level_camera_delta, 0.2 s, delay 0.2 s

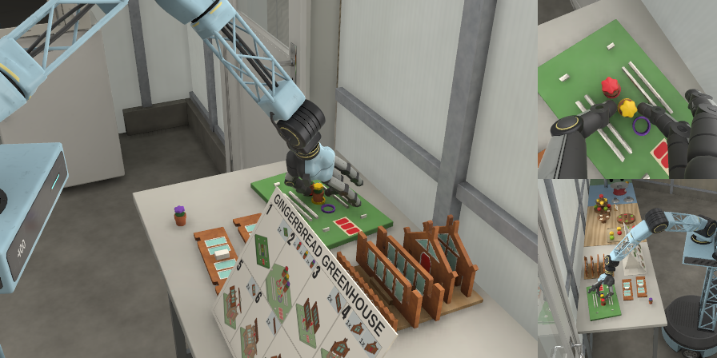R 108 827 1312, 18 89 43, 97 -8 -23, 33, tips 0 -30 176, 30 101 173, 0 27 178, -30 101 173. Camera 879, -1 52 86, 100 2 0

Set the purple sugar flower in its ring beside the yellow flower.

R486445497500503500518t500491500i500522485m500509500r500522485
